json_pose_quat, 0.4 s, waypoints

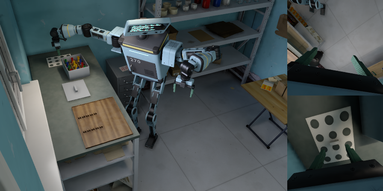R 144 -863 92, 1 0 -100, 64 77 1, 64. L 378 456 262, 0 0 -100, 0 100 0, 110. Base. Camera 1763 779 1376, -70 -32 -64, -43 90 3
{"right": {"position": [0.144, -0.863, 0.092], "rotation": [0.003, 0.342, 0.940, 0.002], "gripper": 0.064}, "left": {"position": [0.378, 0.456, 0.262], "rotation": [0.000, 0.000, -1.000, 0.000], "gripper": 0.110}, "base": [0.000, 0.000, 0.000]}

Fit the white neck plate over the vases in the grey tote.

{"right": {"position": [0.145, -0.864, 0.074], "rotation": [0.003, 0.342, 0.940, -0.001]}}
